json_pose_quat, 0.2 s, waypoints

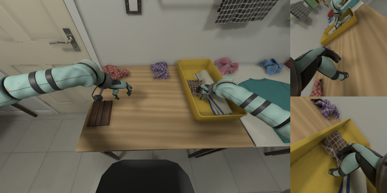R 543 -342 22, 0 0 -100, 100 4 0, 43, tips 13 11 105, 17 67 105, 4 67 105. L 451 106 138, 0 0 -100, -50 87 0, 44, tips 13 -11 105, 17 -68 105, 4 -67 105. Base. Head 0 46. Camera 143 -1 551, 59 0 -81, 0 -100 0
{"right": {"position": [0.543, -0.342, 0.022], "rotation": [0.001, -0.694, -0.720, 0.000], "gripper": 0.043, "thumb": [0.013, 0.011, 0.105], "index": [0.017, 0.067, 0.105], "middle": [0.004, 0.067, 0.105]}, "left": {"position": [0.451, 0.106, 0.138], "rotation": [0.001, -0.256, 0.967, 0.001], "gripper": 0.044, "thumb": [0.013, -0.011, 0.105], "index": [0.017, -0.068, 0.105], "middle": [0.004, -0.067, 0.105]}, "base": [0.000, 0.000, 0.000], "head": [-0.001, 0.799]}

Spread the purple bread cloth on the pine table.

{"right": {"position": [0.543, -0.342, 0.042]}, "left": {"rotation": [0.002, -0.255, 0.967, 0.000], "index": [0.017, -0.068, 0.106], "middle": [0.004, -0.068, 0.105]}}
